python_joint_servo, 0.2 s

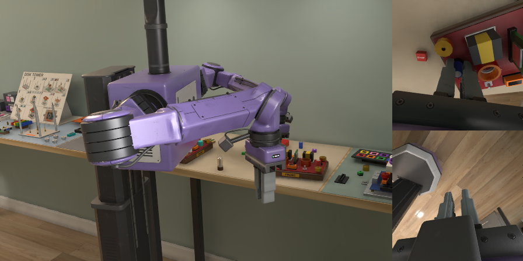R joints 130 77 58 128 -44 -110 48, 390 -291 184, 0 0 -100, 59 -81 0, 16. L joints 104 96 61 128 -63 -96 -67, 340 353 49, -9 -11 -99, 79 -62 0, 14. Torso joints 723. Base. Camera 504 -1187 600, -27 92 -28, 96 27 -5
right.servo_j([2.274, 1.347, 1.006, 2.240, -0.759, -1.921, 0.841])
right.gripper.move(0.016)
left.servo_j([1.824, 1.669, 1.057, 2.241, -1.101, -1.671, -1.163])
left.gripper.move(0.014)
torso.move(0.723)
base.move(0.000, 0.000, 0.000)

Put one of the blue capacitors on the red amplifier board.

left.gripper.move(0.034)
